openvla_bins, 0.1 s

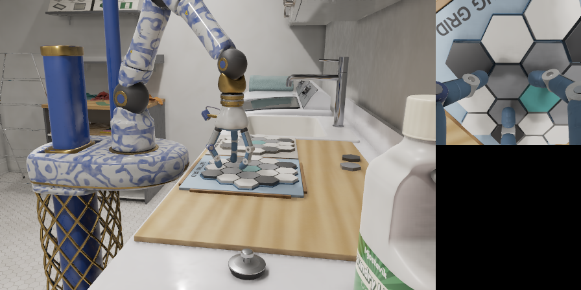R 37 43 960, 0 97 24, 94 -9 33, 53, tips 0 -35 147, 30 17 147, -30 17 147. Base. Camera 328, 0 -97 -24

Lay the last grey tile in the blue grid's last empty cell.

123 120 131 128 120 126 143 128 124 128 132 130 128 124 130 128 128 128 128
